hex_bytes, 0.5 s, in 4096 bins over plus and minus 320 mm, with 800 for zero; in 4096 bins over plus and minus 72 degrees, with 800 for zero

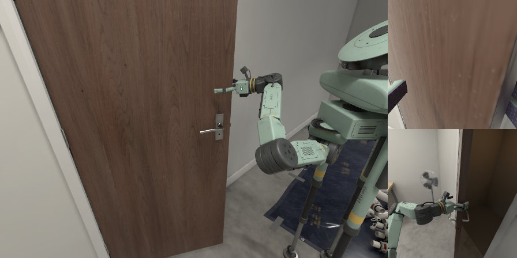R 118 243 927, -87 16 47, 48 0 88, 120. Camera 1455, -1 45 89, 100 3 0

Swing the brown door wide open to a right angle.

7AB5535F480F8067FF001
